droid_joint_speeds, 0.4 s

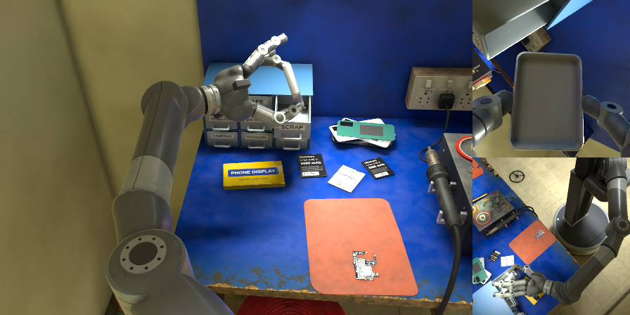R joints 38 93 -94 48 -6 72 14, 182 -810 253, -82 -55 -13, 36 -69 63, 75, tips 0 -54 176, 30 95 176, 0 44 178, -30 95 177. Torso joints 671. Camera 168 93 793, 11 -76 -64, -99 -11 -5

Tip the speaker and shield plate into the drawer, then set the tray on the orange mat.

[0.18, -0.48, 0.28, -0.16, 0.20, 0.54, -0.21, 0.61, 0.000, 0.000, 0.000, 0.000, 0.000, 0.000, 0.000, 0.000, 0.000, 0.000, 0.000, 0.000, 0.000]
